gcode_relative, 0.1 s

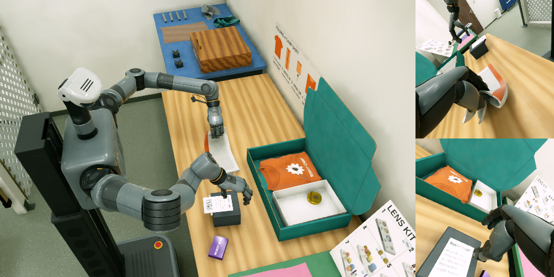R 519 -172 150, -1 1 -100, 96 -28 -1, 59, tips 17 9 123, 27 84 125, 6 85 125, -16 85 121. L 540 256 87, -1 -3 -100, 2 100 -4, 0, tips 17 -44 121, 25 -61 125, 6 -59 125, -13 -54 121. Base. Camera 296 -936 1214, 13 71 -69, 97 -23 -6

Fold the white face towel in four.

T1 G91 G1 X0.0 Y0.0 Z0.0 A0.0 B0.0 C0.0 S59.7
T2 G91 G1 X-0.3 Y-7.2 Z5.3 A0.7 B-0.2 C0.0 S0.0
T2 M100 (index) -1.0 1.0 0.1
T2 M100 (middle) 0.0 1.7 -0.3
T2 M100 (ring) 0.1 1.3 0.0
